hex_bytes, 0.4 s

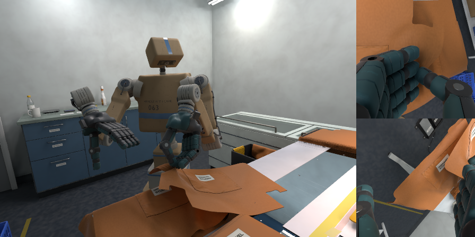R -273 281 706, 47 82 -33, 82 -54 -17, 156, tips 0 -96 181, 43 93 184, 14 93 184, -14 93 184, -43 93 184. L -18 287 617, -22 83 -52, -89 -39 -25, 0, tips 0 12 178, 43 -4 183, 14 -4 183, -14 -4 183, -43 -4 183. Camera 1202, -1 21 98, 100 5 0

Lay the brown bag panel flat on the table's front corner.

8078077FC8007FF80100080080080080080080080080080080080080080080080084BA8E9936BC66C6EBFFF800800800800800800800800800800800800800800800
